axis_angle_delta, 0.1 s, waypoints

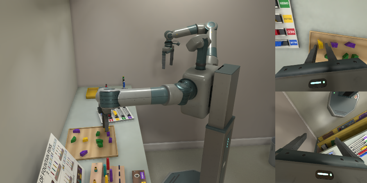R 469 -358 304, 0 0 -100, 0 100 0, 128. L 535 385 30, 0 0 -100, -86 51 0, 36. Base. Camera -452 1459 886, 52 -77 -38, -83 -56 0

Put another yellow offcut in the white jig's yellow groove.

right position: 0.0 0.0 0.0; rotation: 0.28 -0.96 -0.02 0.1
left position: 0.0 0.0 0.0; rotation: 0.26 0.09 -0.96 0.6; gripper: 0.0
base: 0.0 0.0 0.0
